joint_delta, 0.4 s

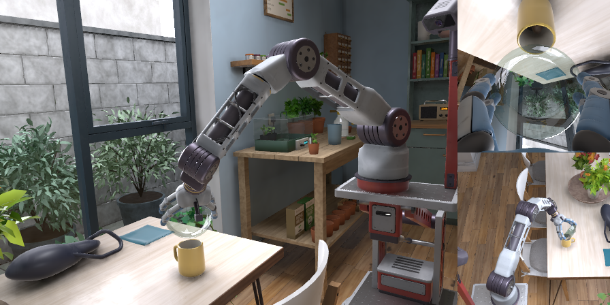R joints 24 55 79 -48 67 42, 786 -409 177, -42 -57 -71, 80 -60 1, 126, tips 19 -70 147, 18 78 143, -18 76 142, -18 -68 146. Torso joints 412. Camera 1528 298 513, -79 -59 -16, -59 81 -5

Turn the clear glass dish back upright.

R553441527659397362491t497534504i503456507m503470507r504532505
